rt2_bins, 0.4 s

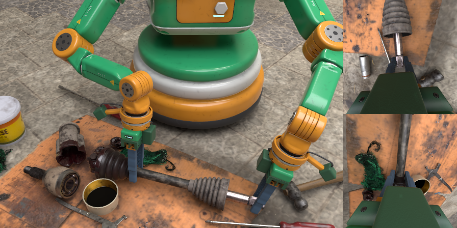R 366 -168 41, 18 -6 -98, 93 -30 19, 28. L 455 102 38, 7 -24 -97, -94 30 -14, 22. Camera 861 -92 655, -75 1 -66, 2 100 0

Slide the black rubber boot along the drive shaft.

0 135 150 129 128 128 128 255 128 128 128 128 128 128 255
